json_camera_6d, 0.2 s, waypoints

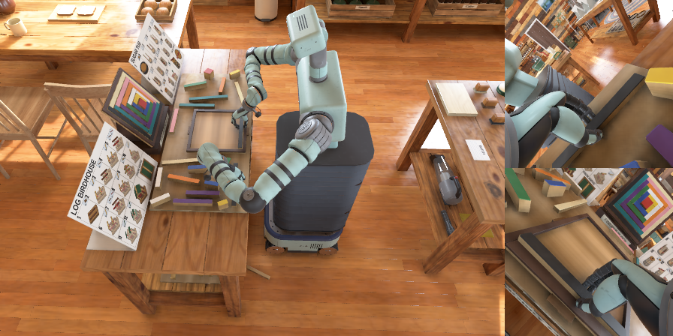R -53 -198 1658, 13 62 77, -99 7 11, 17, tips 12 24 104, 17 54 106, 3 54 106. L -74 64 1477, 1 59 80, -100 -3 3, 19, tips 13 -24 105, 18 -56 106, 4 -55 105. Base. Camera 2048, -1 -60 -80
{"right": {"position": [-0.053, -0.198, 1.658], "rotation": [-0.017, 0.780, -0.625, -0.992, 0.065, 0.108], "gripper": 0.017, "thumb": [0.012, 0.024, 0.104], "index": [0.017, 0.054, 0.106], "middle": [0.003, 0.054, 0.106]}, "left": {"position": [-0.074, 0.064, 1.477], "rotation": [-0.036, 0.804, -0.593, -0.999, -0.025, 0.026], "gripper": 0.019, "thumb": [0.013, -0.024, 0.105], "index": [0.018, -0.056, 0.106], "middle": [0.004, -0.055, 0.105]}, "base": [0.000, 0.000, 0.000]}

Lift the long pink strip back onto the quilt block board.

{"right": {"position": [-0.051, -0.198, 1.658], "rotation": [-0.016, 0.781, -0.624, -0.993, 0.063, 0.105], "gripper": 0.022, "thumb": [0.012, 0.021, 0.104], "index": [0.017, 0.055, 0.106], "middle": [0.003, 0.057, 0.106]}, "left": {"position": [-0.074, 0.064, 1.477], "rotation": [-0.036, 0.800, -0.599, -0.999, -0.022, 0.030], "gripper": 0.002, "thumb": [0.013, -0.029, 0.105], "index": [0.018, -0.050, 0.106], "middle": [0.004, -0.050, 0.105]}, "base": [0.000, 0.000, 0.001]}
